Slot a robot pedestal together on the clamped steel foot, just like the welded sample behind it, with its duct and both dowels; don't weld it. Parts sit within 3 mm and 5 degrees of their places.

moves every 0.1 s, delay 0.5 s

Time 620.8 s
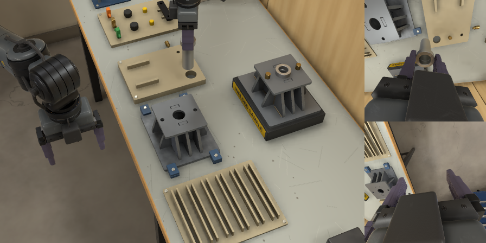C551 R443706399500600500407500463094e377667460 L500717492501600497490503599042e507631573

L492503467497478499500
L497504474498485499500
L496506484499491500500
L497506493
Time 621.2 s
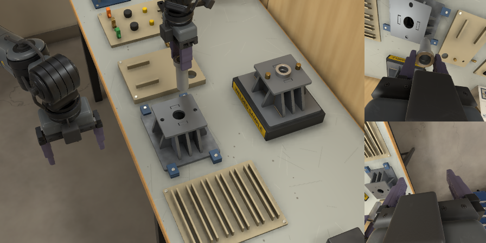C551 R443706399500600500407500463094e377667460 L496717472505600493445509583042e512644560

L500503497
L500501500500500500500
L500499500
hold
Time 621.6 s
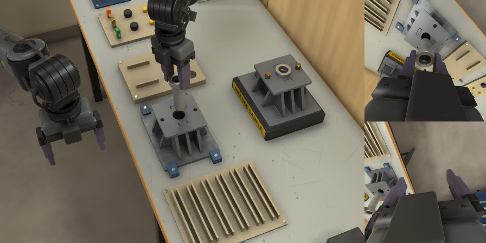C551 R443706399500600500407500463094e377667460 L494719459509599492423512563042e518652547

hold
L500502499
L501504499501501500500
L501504499
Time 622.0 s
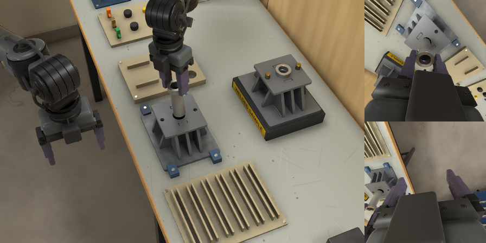C551 R443706399500600500407500463094e377667460 L493720458509599492422512561042e518652546

L499503500
L498502502
L498500502
L500501498502500502500
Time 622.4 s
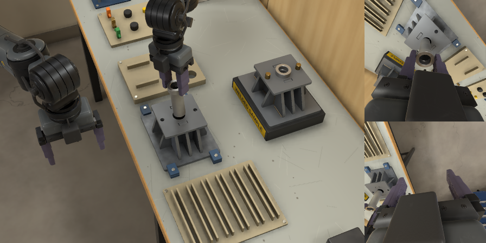C551 R443706399500600500407500463094e377667460 L494721457510599493422512562042e517653546

L502503497504500504500
L501503500
L501503502501500501500
hold
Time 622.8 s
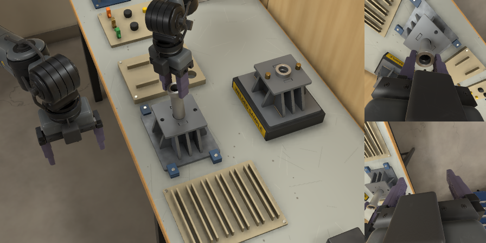C551 R443706399500600500407500463094e377667460 L493723458510599493423512562042e518652545

hold
L500500501
L500497501
L499493500
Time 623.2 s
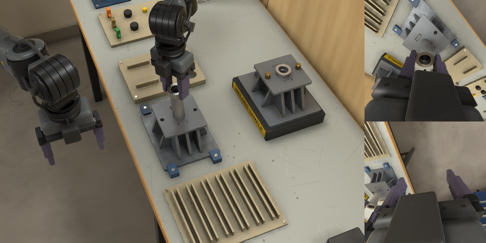C551 R443706399500600500407500463094e377667460 L494723457506600496422507563042e506655547

L499491499
L500494498497500497500
L500498501495500496500
L503499503497500497500
